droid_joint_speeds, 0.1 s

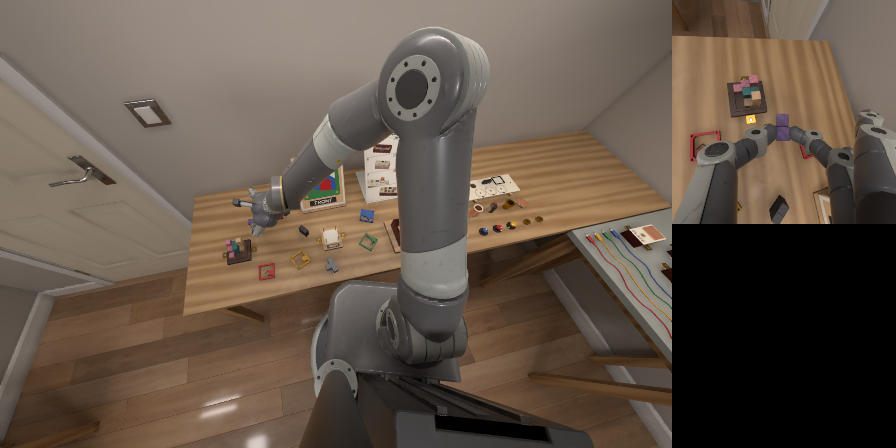R joints -12 32 42 126 28 -5 10, 377 479 158, 14 58 -80, 98 5 21, 13, tips 0 -21 175, 30 104 173, 0 16 177, -30 95 176. Torso joints 790. Base. Camera 5 162 841, 48 4 -87, 9 -100 0

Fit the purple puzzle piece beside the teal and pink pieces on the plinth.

[-0.96, -0.23, -0.45, 0.12, 1.40, -0.83, 0.85, 1.00, 0.000, 0.000, 0.000, 0.000, 0.000, 0.000, 0.000, 0.000, 0.000, 0.000, 0.000, 0.000, 0.000, 0.000, 0.000, 0.00]
